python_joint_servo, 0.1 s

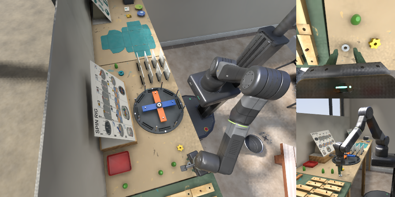R joints -57 55 75 0 50 54, 428 441 45, 0 0 -100, 5 -100 0, 50. Torso joints 522. Base. Camera 692 405 917, -17 -45 -88, -95 31 2
arm.servo_j([-0.989, 0.963, 1.303, -0.003, 0.876, 0.939])
arm.gripper.move(0.050)
torso.move(0.522)
base.move(0.000, 0.000, 0.000)

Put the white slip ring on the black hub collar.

arm.servo_j([-0.990, 0.986, 1.303, -0.003, 0.854, 0.940])
